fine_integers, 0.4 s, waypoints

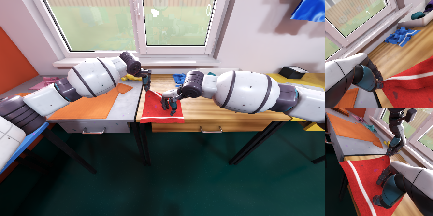R 738 -38 781, 1 2 -100, 82 57 2, 38, tips 21 29 153, 30 87 155, 5 87 155. L 927 110 818, 6 -1 -100, -97 23 -6, 0, tips 21 -49 154, 30 -67 155, 5 -61 155. Base. Head 0 42. Camera 265 0 1222, 74 0 -67, 0 -100 0
73758,-3800,78111,14569,27818,292,3795,2131,2888,15343,2983,8712,15455,545,8733,15459,92657,11041,81790,-19200,24297,-693,0,2127,-4862,15439,3006,-6725,15550,500,-6125,15512,0,0,0,11,7321

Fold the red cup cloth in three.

73807,-3771,77988,14583,27778,368,3672,2125,3010,15329,2979,8749,15460,548,8756,15467,93542,11008,80389,-19193,24279,-743,0,2245,-6316,14986,2939,-5728,15184,567,-5699,15308,-6,12,2,8,7323
